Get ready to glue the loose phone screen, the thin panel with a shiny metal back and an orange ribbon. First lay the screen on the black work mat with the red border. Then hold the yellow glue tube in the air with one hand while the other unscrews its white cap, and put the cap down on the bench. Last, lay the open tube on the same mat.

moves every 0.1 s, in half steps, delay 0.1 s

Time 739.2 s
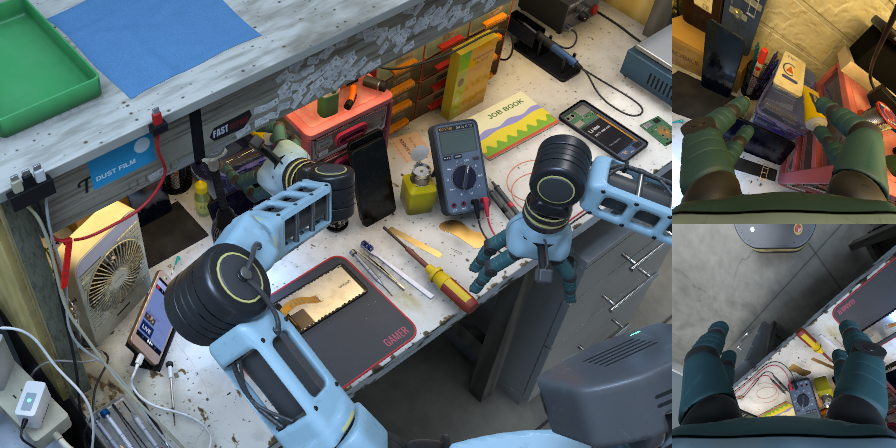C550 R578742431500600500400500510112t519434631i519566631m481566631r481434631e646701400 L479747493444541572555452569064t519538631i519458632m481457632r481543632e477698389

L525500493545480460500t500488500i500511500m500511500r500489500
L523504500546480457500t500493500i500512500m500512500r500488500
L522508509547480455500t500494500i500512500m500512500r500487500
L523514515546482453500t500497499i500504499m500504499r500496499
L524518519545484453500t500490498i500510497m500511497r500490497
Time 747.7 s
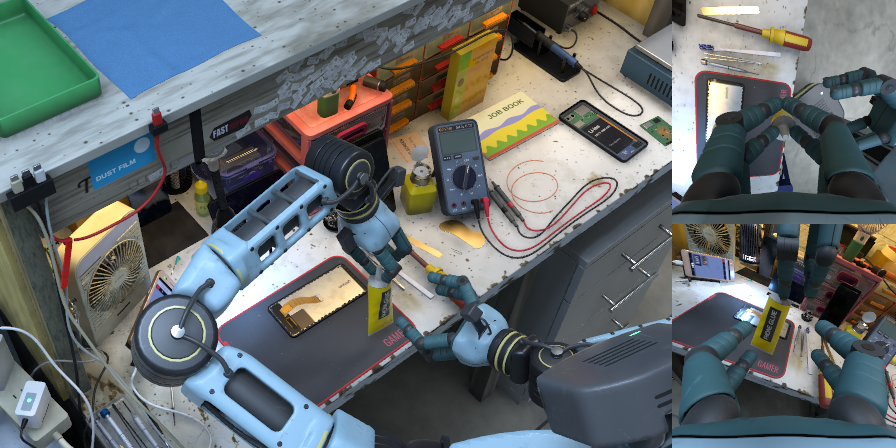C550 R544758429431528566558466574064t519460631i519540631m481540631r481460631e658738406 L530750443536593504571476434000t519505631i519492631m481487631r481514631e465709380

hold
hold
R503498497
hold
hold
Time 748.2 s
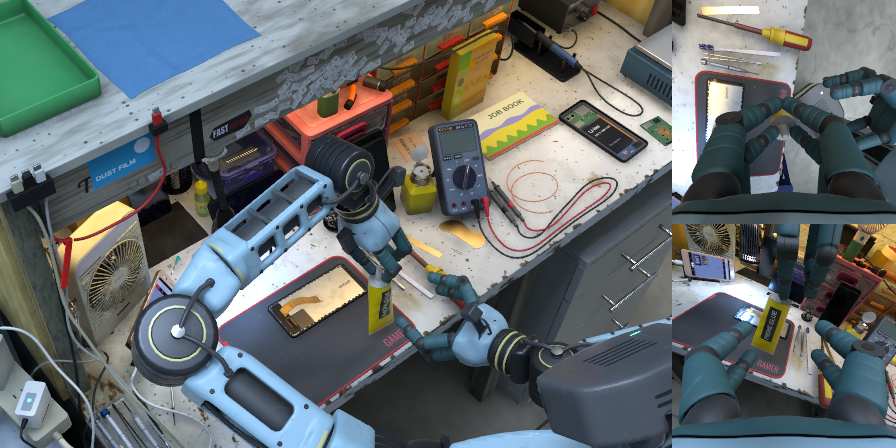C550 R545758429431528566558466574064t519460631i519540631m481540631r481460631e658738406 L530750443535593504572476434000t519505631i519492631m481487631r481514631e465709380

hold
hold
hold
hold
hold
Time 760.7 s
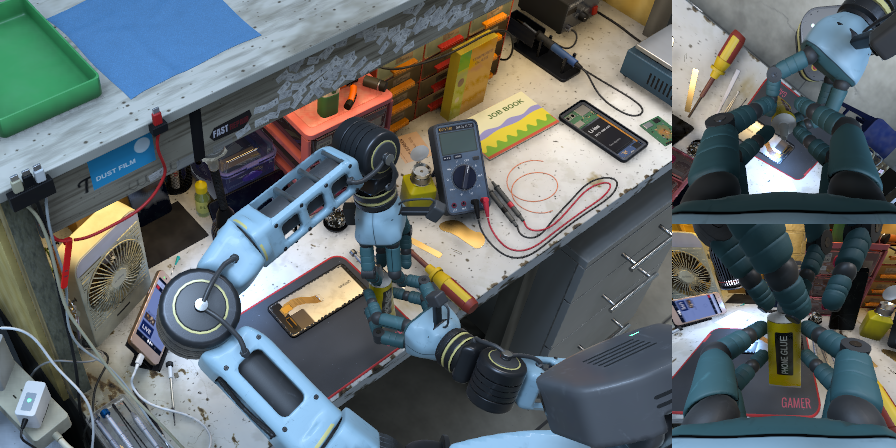C550 R530763437436519574575497566031t519477631i519524631m481526631r481474631e640770399 L532749439524596486478491403017t519517631i519484631m481483631r481518631e471708389

Lt500495500i500506500m500505500r500496500
Lt500495500i500506500r500496500
Lt500495500i500506500m500499500r500501500
Lt500495500i500506500m500499500r500501500
Lt500495500
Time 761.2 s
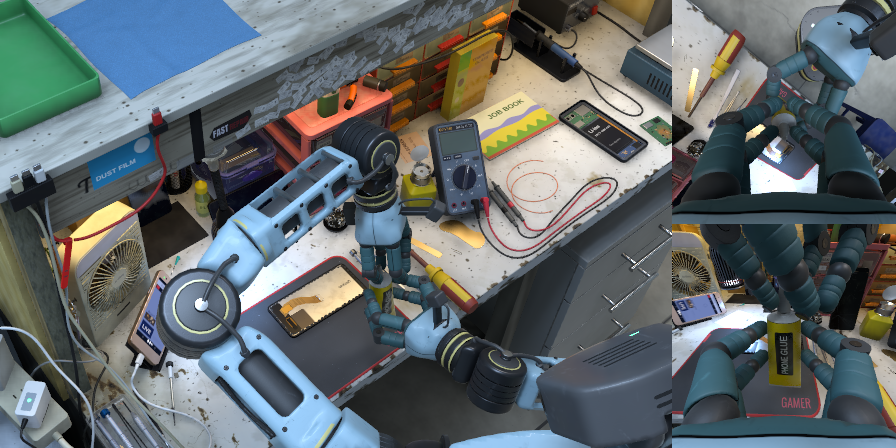C550 R530763437436519574575497566031t519477631i519524631m481526631r481474631e640770399 L532749439524596486478491403002t519510631i519491631m481486631r481515631e471708389

Lt500499499i500503498m500505498r500496499
L502500499498488501500t500495497i500509495m500512496r500489496
L503500503495466504500t500497498i500506497m500508498r500492498
L501500508490436508500
L500500513485404512500
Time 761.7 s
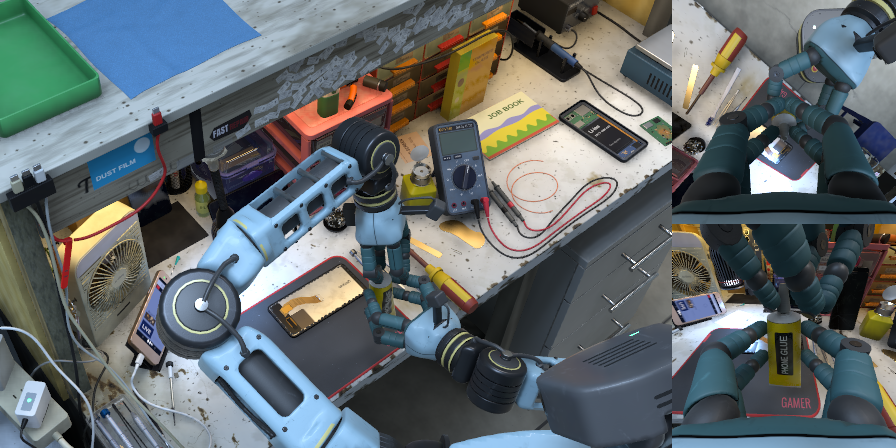C550 R530763437436519574575496566031t519477631i519524631m481526631r481474631e640770399 L532749440524596486485490402000t519507630i519495631m481487631r481513631e471708389

L497502514482382515500
L493502515481370518500r500494498e504484494
L490502514481366518500e504484494
L487502511481366518500e504484494
L486502507480366516500
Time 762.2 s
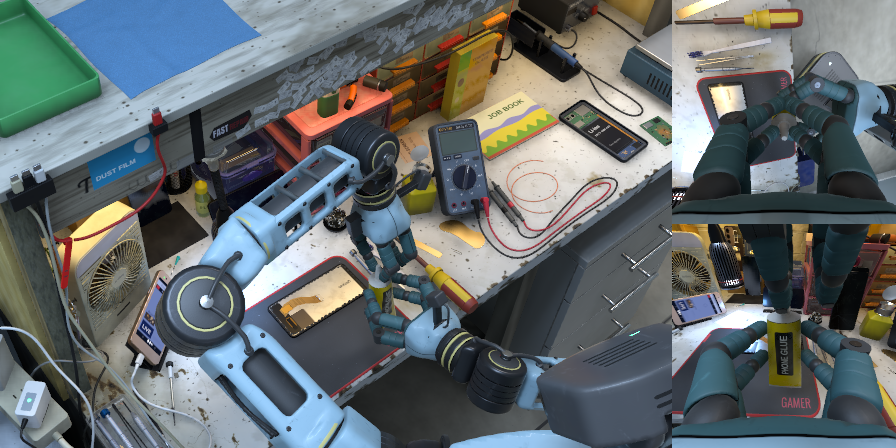C550 R530763437436519574575496566031t519477631i519524631m481526631r481474631e640769399 L531749443522597493564481425000t519507631i519494631m481487631r481514631e472704387

L482502504480366516500t500498499
L483502500481366518500i500504498
L482500496479366518500
L484500491479366518500e512476493
L484500487479366518500
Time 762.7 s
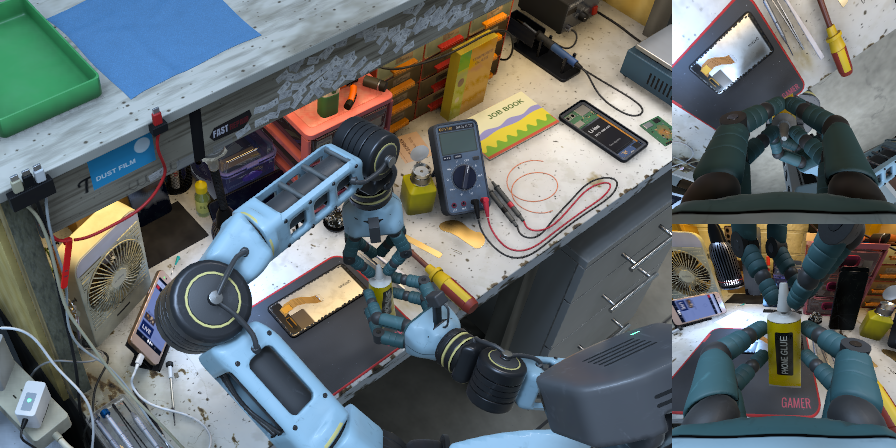C550 R530763437436519574575496566031t519477631i519524631m481526631r481474631e640769399 L527750445514599496598487517000t519507631i519494631m481487631r481514631e474699385

L486500484481366518500
L489498483481366518500
L493496481480366516500
L497496480478366517500
L501496478478366517500e518478496
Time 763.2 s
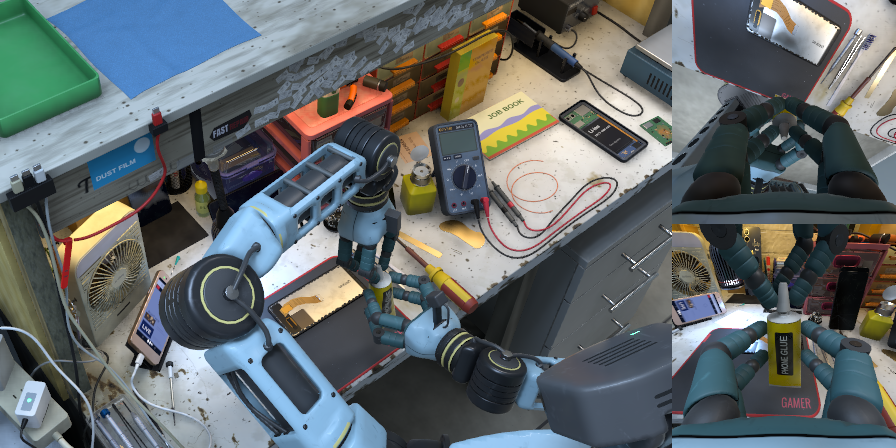C550 R530763437436519574575496566031t519477631i519524631m481526631r481474631e640769399 L524750442508599491538505592000t519507631i519494631m481487631r481514631e477693383

L504494477479366518500t500498499e513488500
L507494478479366518500e503500503
L510494481478366517500e503500503
L515494484478366517500e502502506
L519494487478368517500e502500506
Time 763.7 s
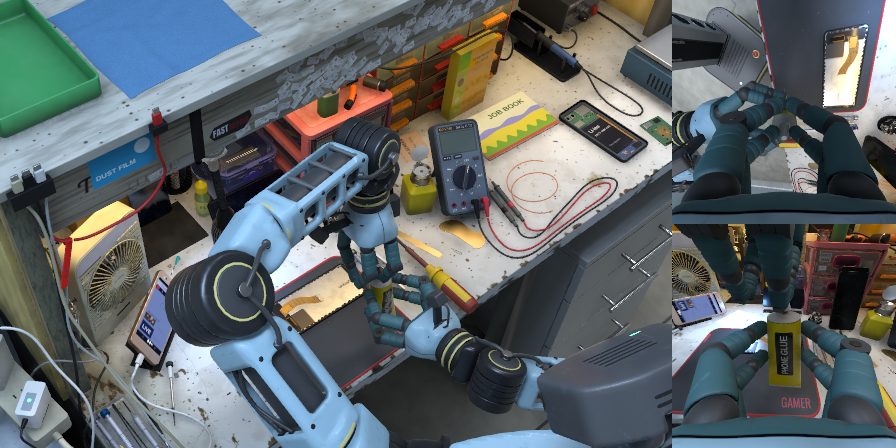C550 R530763437436519574575497566031t519477631i519524631m481526631r481474631e640769399 L524749437509598483442519579000t519507630i519494631m481487631r481514631e479690382

L520494490478368517500e501500504
L521494494478366517500e500504504
L521496499478366517500e503498501
L520496501478366517500t500498499e511488496
L518496504482378515500e519478493
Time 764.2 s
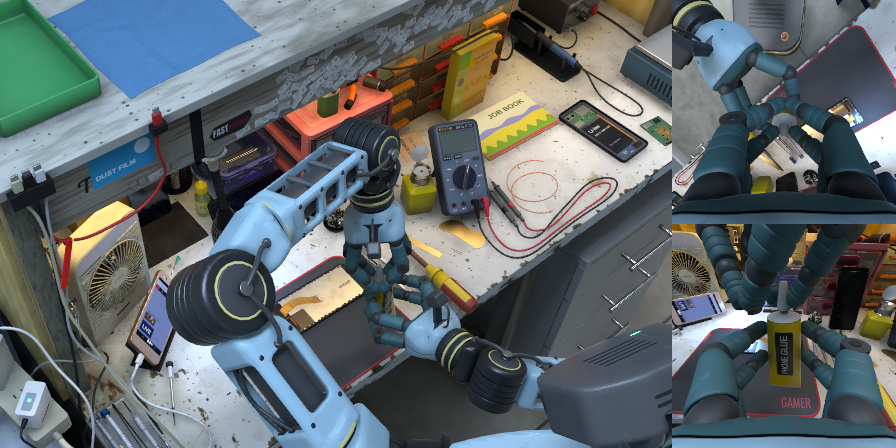C550 R530763437436519574575497566031t519477631i519524631m481526631r481474631e640769399 L528748436516596479401514491000t519507630i519494631m481487631r481514631e479690382

L515496505485400512500
L510496505490430508500i500503498
L505492502495462504500
L502490499
L500488500
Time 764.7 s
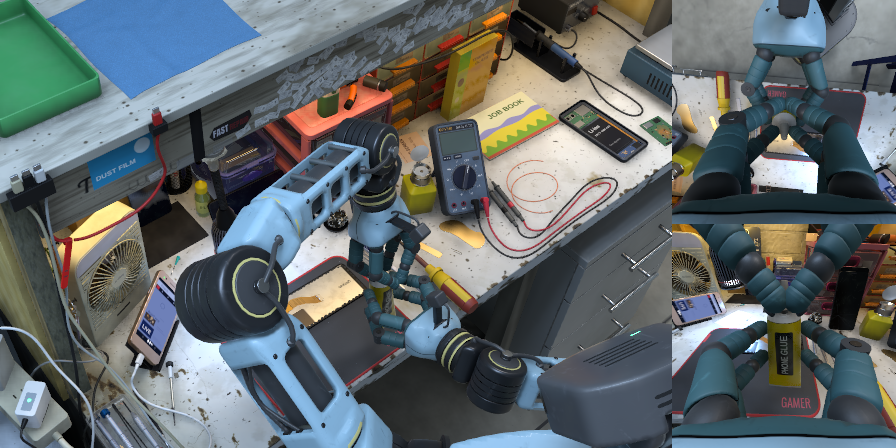C550 R531763437436519574575497566031t519477631i519524631m481526631r481474631e640769399 L531748437522596482429503429000t519507630i519494630m481487631r481514631e482686380

L499490498
hold
L501496497
hold
hold
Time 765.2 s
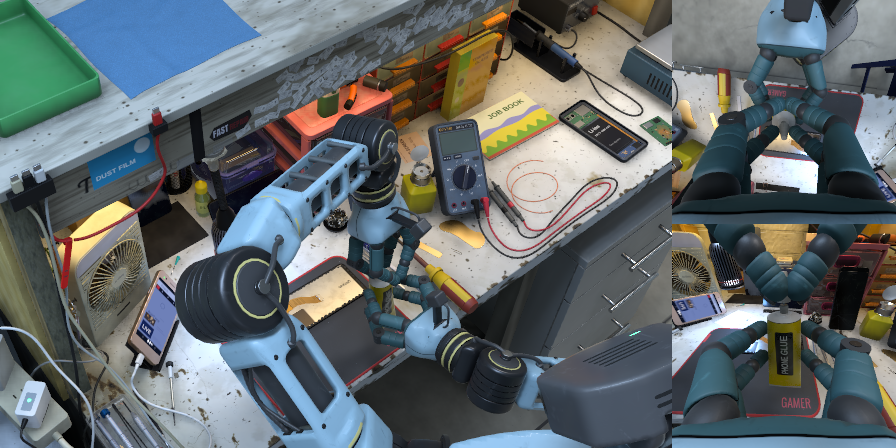C550 R530763437436519574575497566031t519477631i519524631m481526631r481474631e640769399 L531746437522596482430502428000t519507630i519494630m481487631r481514631e483685380

L502494499
L499490498
L494484496
L486480490501500502500
R499500498500498496500 L467484476501500504500
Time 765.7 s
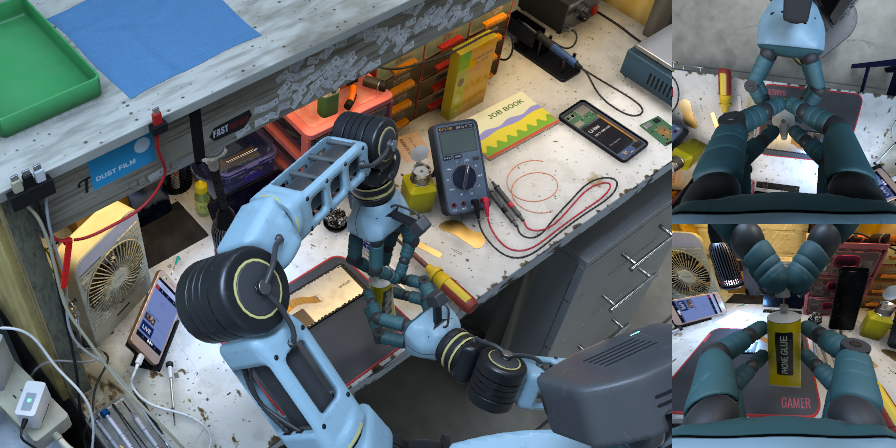C550 R531763437436519574575497566031t519477631i519524631m481526631r481474631e640769399 L530745437522596482430502428000t519507630i519494630m481487631r481514631e483685379

R499502496503496486500e494498502 L447494460502500506500
R494504496508492469500e490488508 L423508443505500507500
R489506493510486452500 L407522434507500508500
R486510492512478436500 L398536433508500510500e439536416
R486514492513472427500 L396546439506500511500e448540417
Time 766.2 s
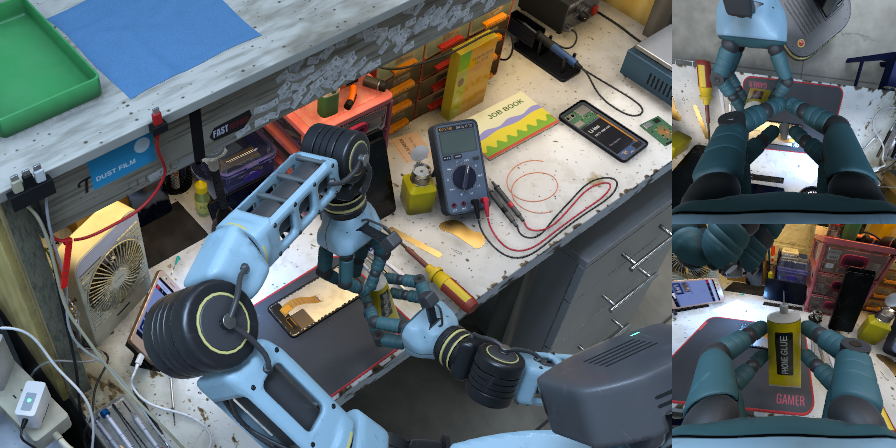C550 R529764437436527572571483569031t519477631i519524631m481526631r481474631e639767400 L517745429519597485430502428000t519507630i519494630m481487631r481514631e473689368

R486516492514466422500 L399558446504500511500e457542424
R488518492512462423500 L401566452504502511500
R488516490508458424500 L402574460503502509500
R489516489504454426500 L401578464505502509500
R491518488503450428500e462424506 L403582470505500509500
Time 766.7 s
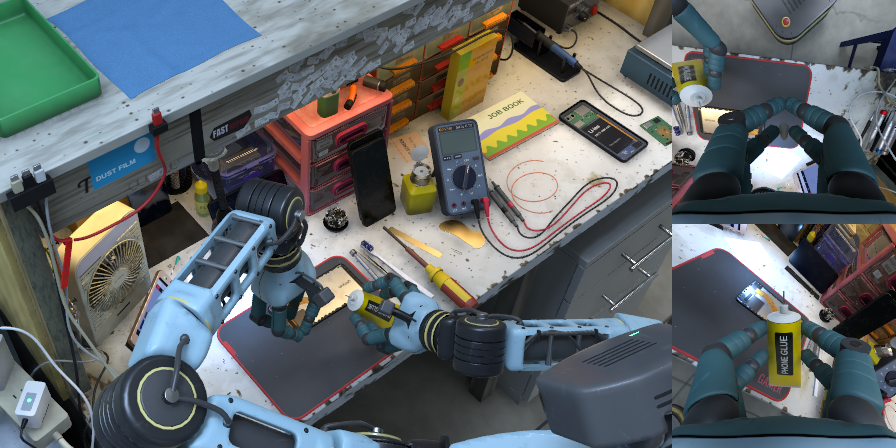C550 R526769435443555561531446578031t519477631i519524631m481526631r481474631e633749407 L495757419513599490430502428000t519507630i519494630m481487631r481514631e463699352

R493518488502444431500e460430500 L407584473505500509500
R496518489502440435500e458438496 L421582478503500509500
R496518489498438439500 L438576483503500507500
R498518490499438445500 L462570489
R498514490496440450500 L480560492
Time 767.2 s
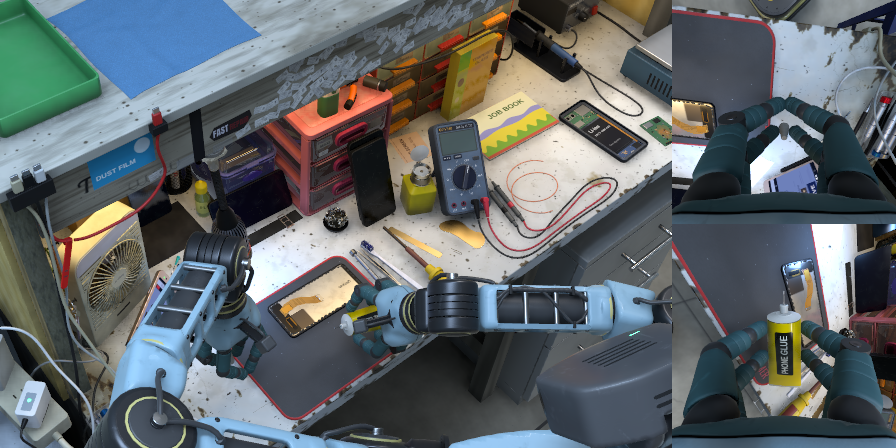C550 R525774433457581541469444577031t519477631i519524631m481526631r481474631e625734407 L476775414509599493430501429000t519507630i519494630m481487631r481514631e462701344

R501512491497450463500 L492548496
R502508493498462473500 L499534498
R502504495499478485500 L501520497
L501510497
Lt500503500i500499500m500503499r500497499
